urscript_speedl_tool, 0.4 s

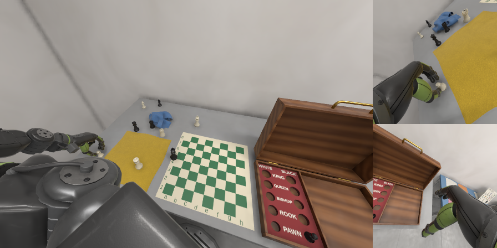R 551 187 -10, 0 100 0, 60 0 80, 96, tips 15 -12 123, 21 106 124, 4 106 125, -13 107 122, -28 104 102. L -424 499 345, 1 100 0, -27 1 -96, 22, tips 15 -30 123, 24 -67 125, 6 -66 125, -10 -40 64, -22 -39 58. Base. Head 37 43. Camera 538, 0 68 73, 100 0 0

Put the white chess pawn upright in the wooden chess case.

speedl(in_tool([0.000, 0.000, 0.000, 0.00, 0.00, 0.00]), a=5) # right
rq_move(0) # right
set_thumb([0.000, 0.000, 0.000]) # right
set_index([0.000, 0.000, 0.000]) # right
set_middle([0.000, 0.000, 0.000]) # right
set_ring([0.000, 0.000, 0.000]) # right
set_little([0.000, 0.000, 0.000]) # right
speedl(in_tool([0.001, 0.000, 0.016, 0.00, 0.00, 0.00]), a=5) # left
rq_move(183) # left
set_thumb([0.000, 0.000, 0.000]) # left
set_index([0.000, -0.001, -0.002]) # left
set_middle([0.000, 0.002, -0.001]) # left
set_ring([0.002, -0.001, 0.000]) # left
set_little([0.000, 0.000, 0.000]) # left
set_base([0.000, 0.000, 0.000])
set_head([0.00, 0.00])
